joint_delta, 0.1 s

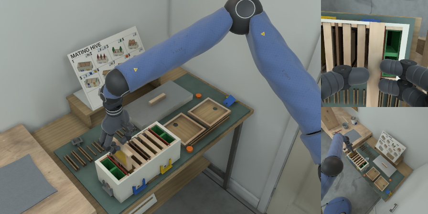R joints -10 130 -19 94 -55 37 89, 561 -826 250, 0 1 -100, 97 24 0, 13, tips 0 -19 159, 15 16 160, -15 16 160. Torso joints 624. Base. Camera 818 -18 1189, -36 -65 -66, -87 49 -1

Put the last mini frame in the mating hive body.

R490483503501508486501487t500505497i500495497m500497498 B500500500
